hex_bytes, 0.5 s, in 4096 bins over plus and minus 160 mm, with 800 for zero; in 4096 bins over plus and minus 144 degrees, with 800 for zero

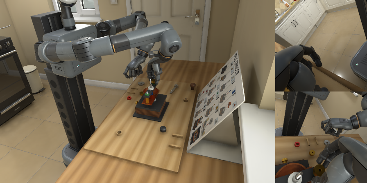R 49 457 854, -6 99 -12, -40 9 91, 30, tips 16 24 124, 26 70 124, 6 70 125, -13 40 67. L -57 559 1092, 0 100 1, 78 -1 63, 30, tips 17 -15 108, 27 -78 109, 6 -44 74, -13 -40 66. Base. Camera 610, -3 52 85, 100 7 0

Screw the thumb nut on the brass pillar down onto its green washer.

8087FB8038067FE88FCC77FE83E8068017C98098007C0803800800800800800800800800800AFE800800800800800800800800800800800800800800800
